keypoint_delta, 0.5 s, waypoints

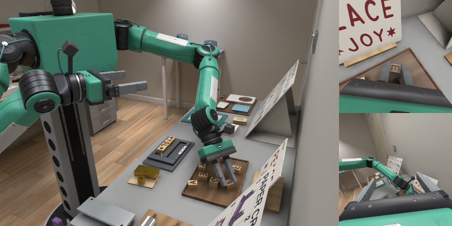R -104 186 625, 83 7 56, 56 0 -83, 110. L 167 529 649, 31 75 -59, -89 1 -46, 27. Base. Camera 562, -1 41 91, 100 3 0

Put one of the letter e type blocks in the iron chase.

R500500500499500500499499500 L484449563494499504449500473 B500500500
